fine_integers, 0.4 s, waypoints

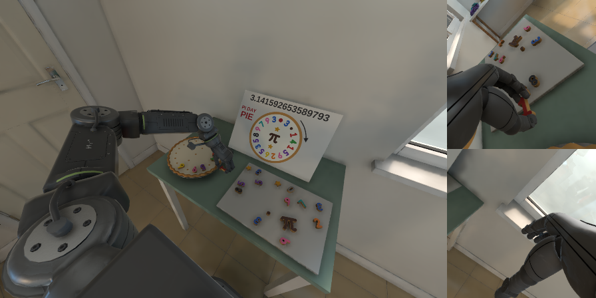R 522 -318 328, 0 0 -100, 100 0 0, 81, tips 13 -10 103, 18 89 104, 3 90 105, -11 90 102, -24 88 86. L 453 277 86, 0 0 -100, -3 100 0, 25, tips 13 -20 104, 20 -57 105, 5 -59 105, -8 -35 50, -18 -34 45. Base. Camera 121 47 584, 59 41 -69, 57 -82 0
52150,-31801,32783,-22212,-22200,22,8060,1254,-1037,10328,1774,8900,10427,331,8963,10528,-1054,8991,10218,-2366,8785,8576,45278,27729,8585,-425,31409,-67,2483,1327,-2037,10403,1962,-5701,10531,512,-5860,10502,-797,-3468,5021,-1797,-3427,4540,0,0,0

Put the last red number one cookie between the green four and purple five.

52152,-31771,32801,-22215,-22199,38,8060,1252,-1034,10329,1776,8898,10428,330,8961,10528,-1056,8989,10218,-2367,8783,8577,46506,36719,7748,-1346,31410,31,993,1227,-2536,10403,1964,-5632,10504,522,-5560,10410,-802,-3479,5036,-1761,-3392,4589,-7,9,0
